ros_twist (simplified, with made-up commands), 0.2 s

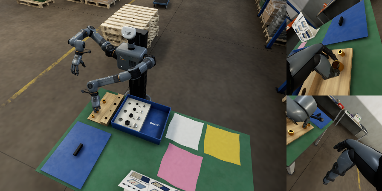R 429 -331 1059, 0 0 -100, 100 0 0, 96, tips 17 -13 122, 29 106 123, 6 107 125, -18 107 121. L 655 -50 889, 0 0 -100, -77 -64 0, 16, tips 15 -23 123, 25 -65 125, 6 -44 64, -13 -41 57. Base. Camera 1229 587 1985, -61 -23 -76, -38 92 3

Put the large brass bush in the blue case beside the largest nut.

right_twist: {linear: {x: 0.000, y: 0.000, z: 0.000}, angular: {x: 0.00, y: 0.00, z: 0.00}}
right_gripper: {position: 0.096}
right_thumb: {thumb_x: 0.000, thumb_y: 0.000, thumb_z: 0.000}
right_index: {index_x: 0.000, index_y: 0.000, index_z: 0.000}
right_middle: {middle_x: 0.000, middle_y: 0.000, middle_z: 0.000}
right_ring: {ring_x: 0.000, ring_y: 0.000, ring_z: 0.000}
left_twist: {linear: {x: -0.005, y: 0.002, z: 0.046}, angular: {x: 0.00, y: 0.00, z: 0.00}}
left_gripper: {position: 0.001}
left_thumb: {thumb_x: 0.000, thumb_y: 0.000, thumb_z: 0.000}
left_index: {index_x: 0.000, index_y: 0.000, index_z: 0.000}
left_middle: {middle_x: 0.000, middle_y: 0.000, middle_z: 0.000}
left_ring: {ring_x: 0.000, ring_y: 0.000, ring_z: 0.000}
cmd_vel: {linear: {x: 0.000, y: 0.000}, angular: {z: 0.00}}
